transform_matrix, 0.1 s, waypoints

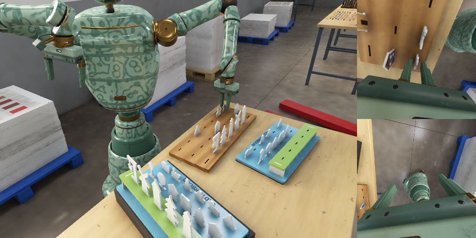R 438 -105 312, 2 -16 -99, -28 -95 15, 110. L 175 515 47, 0 0 -100, -62 -79 0, 22. Base. Camera 1254 264 627, -86 1 -52, 3 100 -3
right matrix: 0.959 -0.284 0.023 0.438 -0.277 -0.947 -0.162 -0.105 0.068 0.149 -0.986 0.312; gripper: 0.110
left matrix: 0.786 -0.619 -0.004 0.175 -0.619 -0.786 -0.003 0.515 -0.001 0.005 -1.000 0.047; gripper: 0.022
base: 0.000 0.000 0.000

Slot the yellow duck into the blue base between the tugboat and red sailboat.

left matrix: 0.780 -0.626 -0.002 0.176 -0.626 -0.780 0.000 0.515 -0.002 0.001 -1.000 0.046; gripper: 0.000
